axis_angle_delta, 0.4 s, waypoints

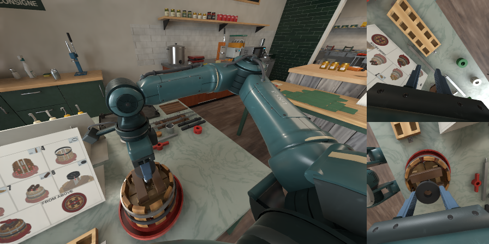R 348 -60 228, 0 0 -100, 100 -3 0, 56. L 338 398 252, -1 0 -100, -57 82 0, 35. Base. Camera 105 -44 528, 71 -42 -56, -51 -86 0

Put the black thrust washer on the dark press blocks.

right position: -0.2 0.3 -0.5; rotation: 0.85 0.52 0.02 0.3; gripper: 4.6
left position: 0.0 0.0 0.0
base: 0.0 0.0 0.0
